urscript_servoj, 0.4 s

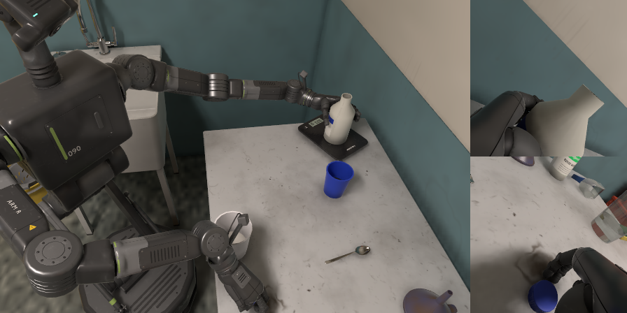R joints 83 7 -102 68 -130 62 -102, 602 19 15, 0 0 -100, 100 -2 0, 56, tips 15 11 124, 24 82 125, 6 82 125, -10 39 62, -22 39 57. L joints 20 55 11 40 138 -44 -16, 517 685 119, 80 -58 -13, -60 -80 -9, 96, tips 15 13 123, 21 -106 124, 4 -107 125, -13 -106 122, -27 -102 104. Torso joints 313. Camera 782 -261 880, -43 54 -72, 79 62 0
servoj([1.4558, 0.1249, -1.7849, 1.1822, -2.2677, 1.0749, -1.7886]) # right
rq_move(106) # right
set_thumb([0.015, 0.011, 0.124]) # right
set_index([0.024, 0.082, 0.125]) # right
set_middle([0.006, 0.082, 0.125]) # right
set_ring([-0.010, 0.039, 0.062]) # right
set_little([-0.022, 0.039, 0.057]) # right
servoj([0.3526, 0.9586, 0.1999, 0.6946, 2.4002, -0.7695, -0.2805]) # left
rq_move(0) # left
set_thumb([0.015, 0.013, 0.123]) # left
set_index([0.021, -0.106, 0.124]) # left
set_middle([0.004, -0.107, 0.125]) # left
set_ring([-0.013, -0.106, 0.122]) # left
set_little([-0.027, -0.102, 0.104]) # left
set_torso([0.313])

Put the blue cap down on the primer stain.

servoj([1.4846, 0.1326, -1.7725, 1.2048, -2.2452, 1.0994, -1.7980]) # right
rq_move(105) # right
set_thumb([0.015, 0.010, 0.124]) # right
set_middle([0.006, 0.083, 0.125]) # right
set_ring([-0.010, 0.040, 0.065]) # right
set_little([-0.021, 0.039, 0.059]) # right
servoj([0.3150, 0.9825, 0.2334, 0.6888, 2.4131, -0.8008, -0.2762]) # left
rq_move(1) # left
set_little([-0.028, -0.104, 0.102]) # left
